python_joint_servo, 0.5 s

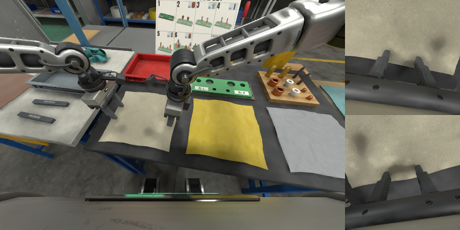R joints 104 17 -113 112 -85 60 11, 355 5 846, 2 14 -99, 99 -17 0, 50. L joints 111 56 -124 116 -80 64 -46, 387 218 845, -2 -14 -99, -99 16 0, 50. Torso joints 342. Base. Head 0 55. Camera 112 0 1204, 58 0 -82, 0 -100 0
right.servo_j([1.817, 0.300, -1.971, 1.949, -1.491, 1.044, 0.194])
right.gripper.move(0.050)
left.servo_j([1.935, 0.977, -2.172, 2.020, -1.402, 1.119, -0.807])
left.gripper.move(0.050)
torso.move(0.342)
base.move(0.000, 0.000, 0.000)
head.move(0.001, 0.958)

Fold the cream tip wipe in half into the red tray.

right.servo_j([1.809, 0.282, -2.005, 1.939, -1.509, 1.010, 0.202])
left.servo_j([1.908, 0.969, -2.180, 2.009, -1.423, 1.094, -0.807])
